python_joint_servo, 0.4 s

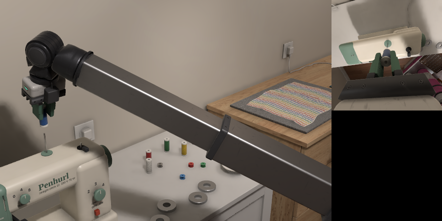R joints -80 115 286 331 -9 -101 32, 155 1075 422, 20 20 -96, 71 -71 0, 20. Camera -904 706 899, 91 4 -41, 4 -100 -1
arm.servo_j([-1.399, 1.999, 0.286, 0.331, -0.164, -1.762, 0.564])
arm.gripper.move(0.020)

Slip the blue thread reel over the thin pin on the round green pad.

arm.servo_j([-1.396, 1.991, 0.285, 0.330, -0.163, -1.754, 0.562])
arm.gripper.move(0.014)
